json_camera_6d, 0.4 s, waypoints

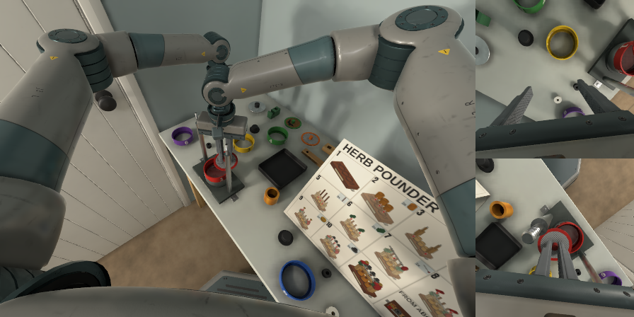R -40 -3 632, 0 61 79, -98 -15 12, 14. L -65 -169 772, 0 61 79, -19 77 -60, 106. Base. Head 8 52. Camera 623, 0 -61 -79
{"right": {"position": [-0.040, -0.003, 0.632], "rotation": [-0.195, 0.776, -0.600, -0.981, -0.153, 0.121], "gripper": 0.014}, "left": {"position": [-0.065, -0.169, 0.772], "rotation": [0.981, 0.148, -0.121, -0.192, 0.775, -0.602], "gripper": 0.106}, "base": [0.000, 0.000, 0.000], "head": [0.141, 0.908]}

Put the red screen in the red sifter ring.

{"right": {"position": [-0.073, -0.002, 0.632], "rotation": [-0.185, 0.779, -0.599, -0.983, -0.146, 0.115], "gripper": 0.009}, "left": {"position": [-0.065, -0.169, 0.773], "rotation": [0.982, 0.153, -0.113, -0.190, 0.777, -0.600], "gripper": 0.106}, "base": [0.000, 0.000, 0.000], "head": [0.141, 0.907]}
